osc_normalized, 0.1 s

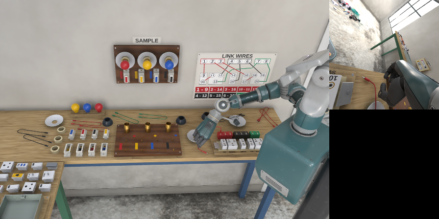R 468 -27 899, 25 22 -95, -41 91 10, 5, tips 18 33 106, 18 62 108, 6 43 75, -10 40 66, -21 39 59. Base. Camera -174 769 1916, 59 -51 -63, -63 -77 3

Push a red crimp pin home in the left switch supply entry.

[-0.001, 0.002, -0.003, 0.000, 0.000, 0.000, 0.89, 0.000, 0.000, 0.000, 0.000, 0.000, 0.000, 0.000, 0.000, 0.000, 0.000, 0.000, 0.000, 0.000, 0.000, 0.000, 0.000, 0.000, 0.000]
